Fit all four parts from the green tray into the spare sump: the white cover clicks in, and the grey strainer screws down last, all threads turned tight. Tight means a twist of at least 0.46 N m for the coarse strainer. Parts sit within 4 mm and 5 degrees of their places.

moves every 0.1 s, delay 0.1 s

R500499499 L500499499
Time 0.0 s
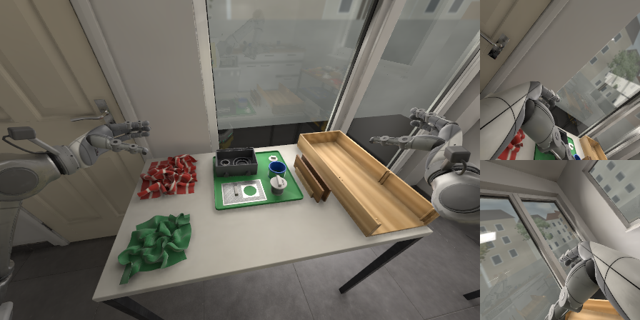C539 R599548348470517594586463534104t509490633i525612635m507613635r489613631e636493250 L436556349592517535535500406104t509510633i525388635m506387635r489387631e372614257

R500497499 L500497499
R500492499e500494501 L500493499e500494501
R500486498e501487501 L500486499e501487500
R500480498e501481501 L500480498e501480500
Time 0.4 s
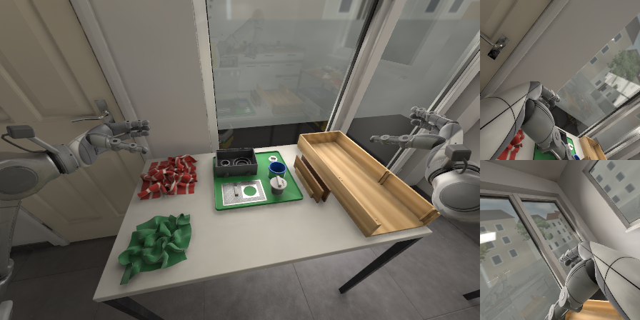C539 R599547349470517594586463534104t509490633i525612635m507613635r489613631e636494250 L436556349592517535535499406104t509510633i525388635m506387635r489387631e372614258

R501475498e499476499 L500475498e499477502
R500471498e497473497 L500472499e498474504
R500474498e498476499 L500474499e499476503
R500477499e500479501 L500477499e500478501
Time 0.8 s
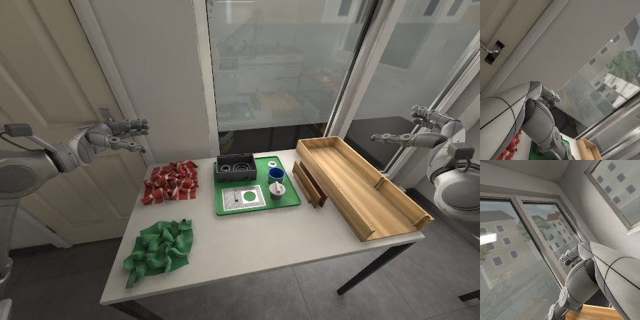C539 R599546348470517594586463534104t509490633i525612635m507613635r489613631e635493249 L436555349592517535535499406104t509510633i525388635m506387635r489387631e372614258

R500478499e501480502 L500478499e501479500
R500476499e500478501 L500476499e500478501
R500477498e500478501 L500477499e500478501
R500477498e500479501 L500478499e500478500
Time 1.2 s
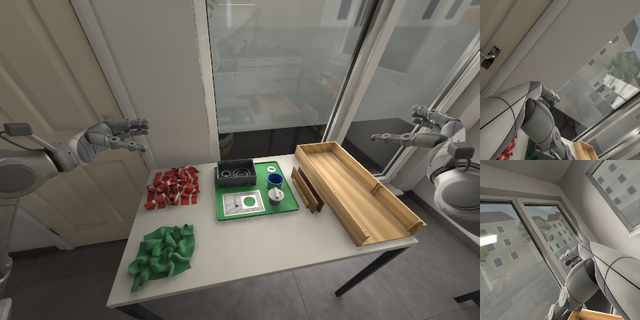C539 R599546348470517594586463534104t509490633i525612635m507613635r489613631e635493249 L436554349592517535535499406104t509510633i525388635m506387635r489387631e371614258

R500477499e501479501 L500478499e500479500
R500477499e501479501 L500477498e501479500
R501478499e501479502 L500477498e501479500
R501478498e501479502 L500478499e501479500
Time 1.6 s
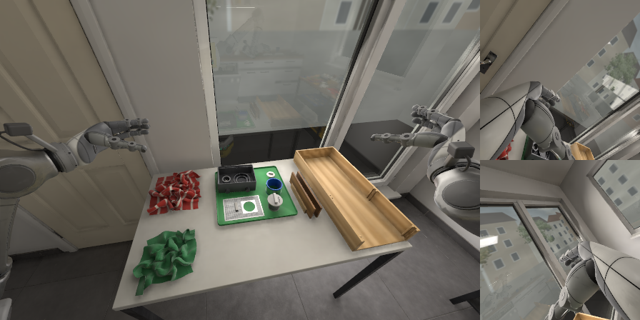C539 R599546348470517594586463534104t509490633i525612635m507613635r489613631e635493249 L436555349592517535535499406104t509510633i525388635m506387635r489387631e371614258

R500480498e502481504 L500480499e502480499
R500485498e503486506 L500486499e503484497
R500492499 L500492499
hold
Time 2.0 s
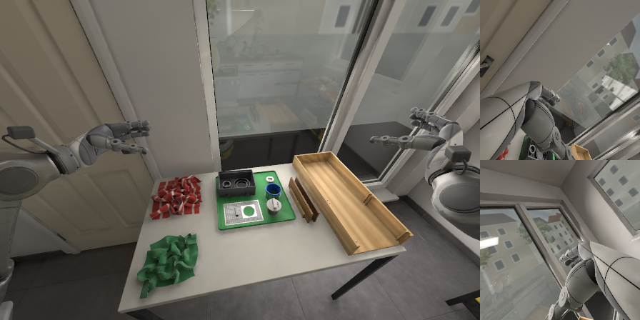C539 R599548348470517594586463534104t509490633i525612635m507613635r489613631e636494250 L436556349592517535535499406104t509510633i525388635m506387635r489387631e372614257

R500499499
hold
hold
L500499498
B503498494
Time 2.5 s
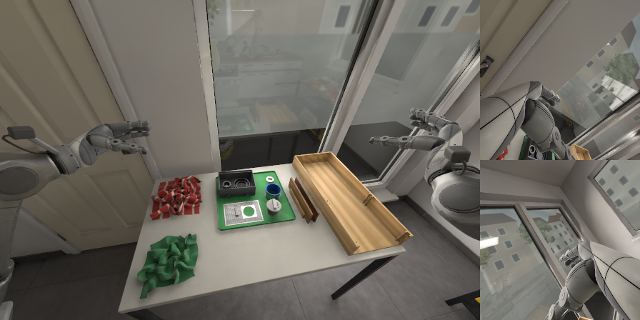C539 R599548348470517594586463534104t509490633i525612635m507613635r489613631e636493250 L436556349592517535535499406104t509510633i525388635m506387635r489387631e372613257

B509494480
B516489463
B522485448
B527481438
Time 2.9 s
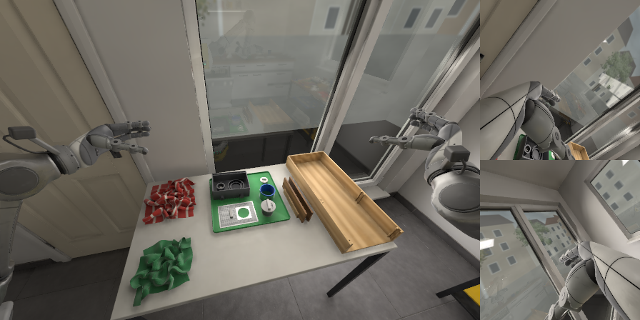C539 R599547349470517594586463534104t509490633i525612635m507613635r489613631e637493251 L436556350592517535535500406104t509510633i525388635m506387635r489387631e373614259

B529479433
B529479433
B526481438
B521484449
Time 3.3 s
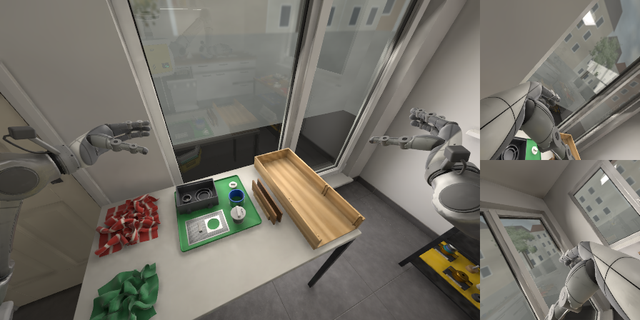C539 R599548348470517594586463534104t509490633i525612635m507613635r489613631e637493247 L436556349592517535535499406104t509510633i525388635m506387635r489387631e374613260

B514489465
B507495483
hold
hold
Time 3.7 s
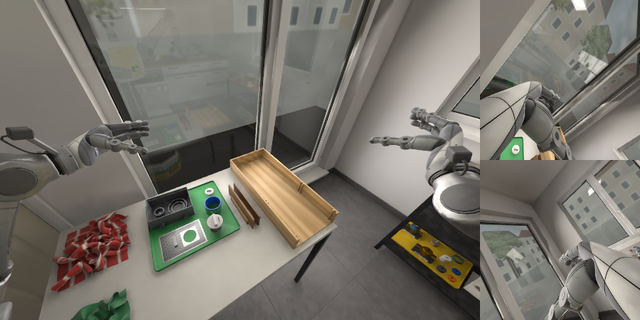C539 R599548348470517594586463534104t509490633i525612635m507613635r489613631e635493249 L436556349592518535535500406104t509510633i525388635m506387635r489387631e371613256

hold
hold
hold
hold
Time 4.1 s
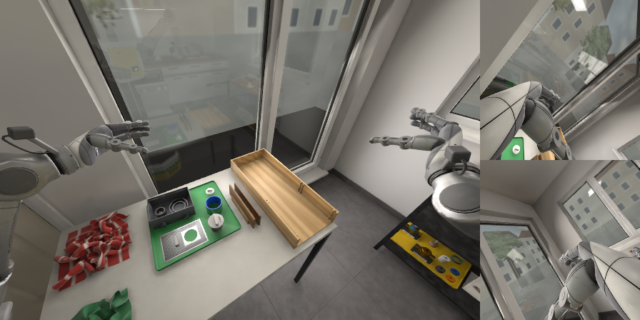C539 R599548348470517594586463534104t509490633i525612635m507613635r489613631e636493250 L436556349592517535535499406104t509510633i525388635m506387635r489387631e373614258

hold
hold
hold
hold
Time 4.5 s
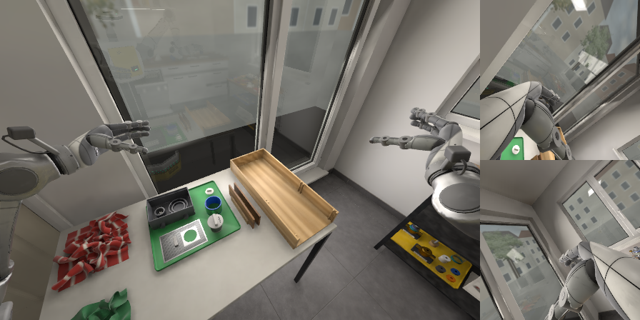C539 R599548348470517594586463534104t509490633i525612635m507613635r489613631e636493250 L436556349592517535535499406104t509510633i525388635m506387635r489387631e372613257

hold
Lr500505501
Lr499529498
Li501500500r499563474
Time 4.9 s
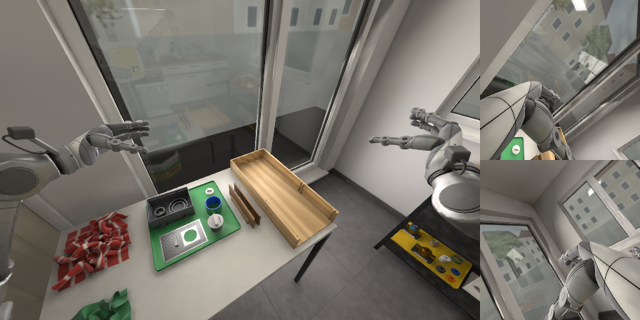C539 R599548348470517594586463534104t509490633i525612635m507613635r489613631e636493250 L436556349592517535535499406104t509510633i525388635m506387635r489390632e372613257

Lr501562447
Lr505535447
Lr503507467
Lr499501488
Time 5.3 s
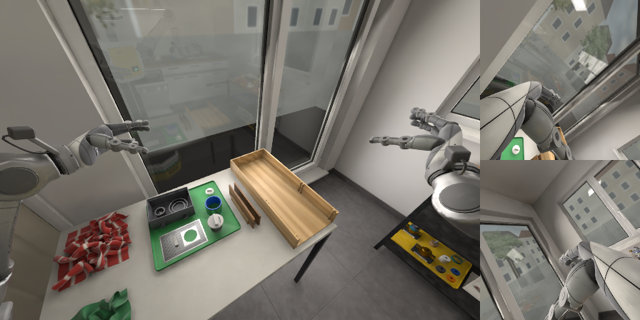C539 R599548348470517594586463534104t509490633i525612635m507613635r489613631e636493250 L436556349592517535535499406104t509510633i526388635m506387635r490456585e372613257

Lr500501495
L501503501500500502500t501495501i500503501m500503500
L504512507498500506500t501492501i500507501m500506500
L507523514497501511500t502490500i500510500m500509500
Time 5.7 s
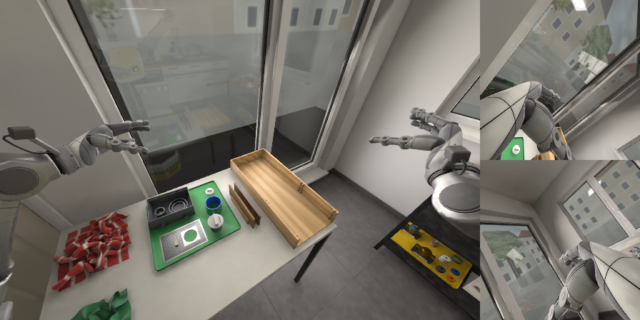C539 R599548348470517594586463534104t509490633i525612635m507613635r489613631e636493250 L436557350592518535535500406104t509509633i526388635m506388635r489457572e372613257

L511535523495501516500t502490500i500510500m500510500
L515545529494501520500t502490500i500509499m500511500
L517551532493501523500t502490500i500509500m500511500e500487527
L517553534492502525500t502489500i500510500m500511500e504487533
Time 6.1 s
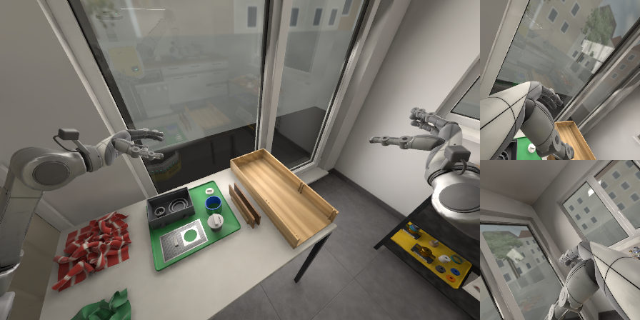C539 R599548348470517594586463534104t509490633i525612635m507613635r489613631e636493250 L440572359587539531534501406080t511496634i526401636m506400635r490457572e370609263

L517554534492502526500t502489500i500511500m500511500e508487538
L518555535492501526500t502490500i500511500m500511500e513488540
L519555535493501525500t502491500i500511500m500511500e518490542
L519555535493501525500t501491500i500511500m500511500e523491543
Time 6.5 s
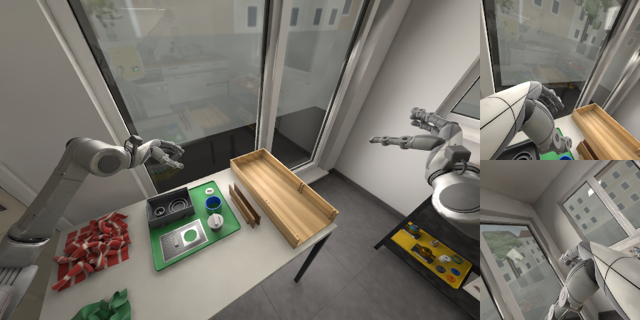C539 R599548348470517594586463534104t509490633i525612635m507613635r489613631e636493250 L447596373568570523530501405053t513483634i526414635m506414635r490457572e374604277

L519555534493501526500t501491500i500510500m500510500e529493543
L520555534493501526500t501493500i500505500m500505500e535494543
L520556534493501525500t500498500i500504500m500504500e540495542
L518557532493501524500t500501500i500501500m501500500e543497539
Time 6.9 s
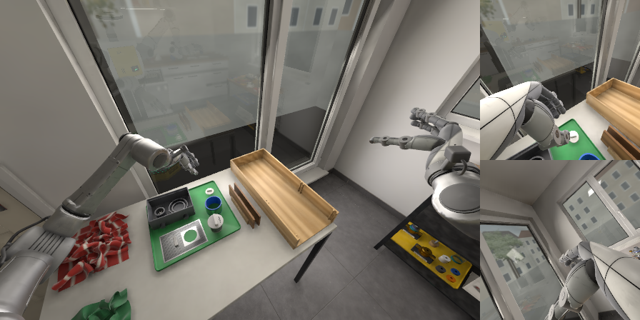C539 R599548348470517594586463534104t509490633i525612635m507613635r489613631e636493250 L454624389536593511527501404030t515472634i526426636m506426635r490457572e389601298

L516556526494501523500t500497499i500504499m500503499r500500499e543499533
L513551519495501520500t500501500i500501500m500501500e536493529
L509540513497501515500t499500500e526488524
L504525508498501510500t500495499i499502499m500503499r500500499e517488517
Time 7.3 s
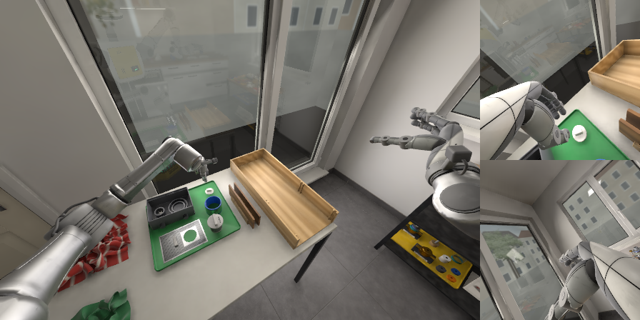C539 R599548348470517594586463534104t509490633i525612635m507613635r489613631e635493249 L459644398509600502525499403026t515471634i526429635m507428635r490457571e400600308

L501511502t500501500i500499500m501500500r500500501e510494509
L500502500t500500501i500499500m501500500
Lt500497500i500501500m500501500r500500499
Lt501490498i499505499m499504499r500500497
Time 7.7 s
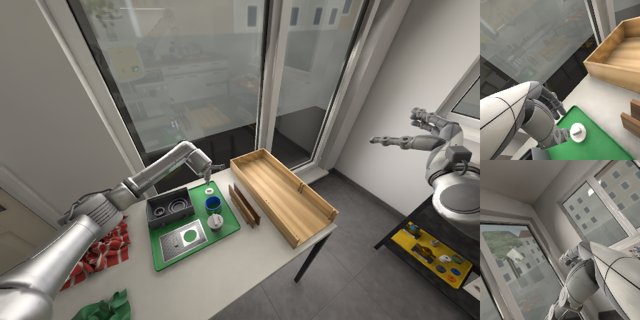C539 R599548348470517594586463534104t509490633i525612635m507613635r489613631e636493249 L460652400500600500524500403027t515471634i525428635m507429635r490457571e404597312

Lt500499500i500499500m499499500r499500500
Lt499503501r500500502
L499498499r500500502
hold
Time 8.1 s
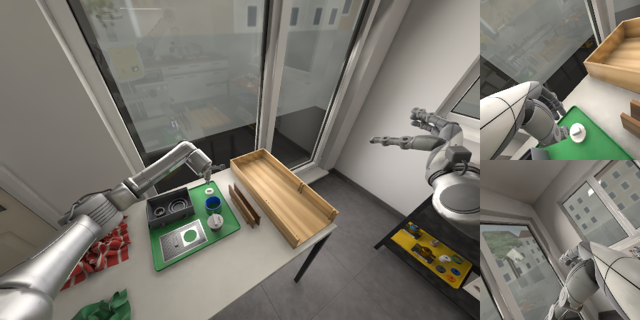C539 R599548348470517594586463534104t509490633i525612635m507613635r489613631e636493249 L460652401500600500524500403023t516468634i525429635m506429635r489457571e404597312

hold
hold
L499508498500503500500e499497501
L499517498501506500500e497496501
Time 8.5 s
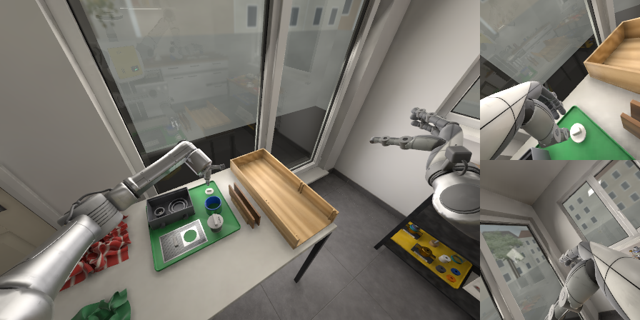C539 R599548348470517594586463534104t509490633i525612635m507613635r489613631e636493249 L460652401500600500524500403026t515470634i525428635m506428635r489457571e404597312

L498523498501507500500e498500499
L499524498500507500500t501497500i500501500m500501500e501506497
L499523498500505500500t501494500i500504500m500504500
L500519498t501494500
